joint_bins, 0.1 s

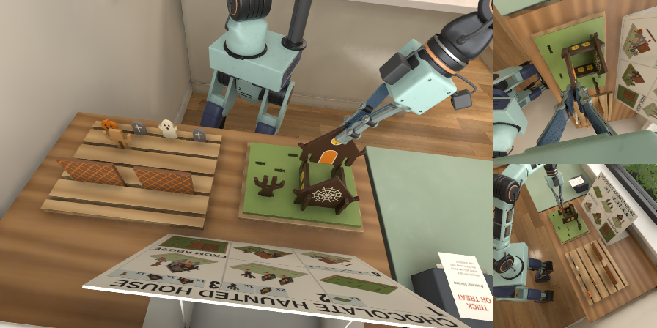R joints -51 34 13 75 -23 88 136, 356 388 179, 13 -36 -93, 94 35 -1, 7. Torso joints 327. Camera 772 340 545, -54 -21 -81, -45 89 7

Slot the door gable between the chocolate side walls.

128 128 128 129 128 127 128 0 128
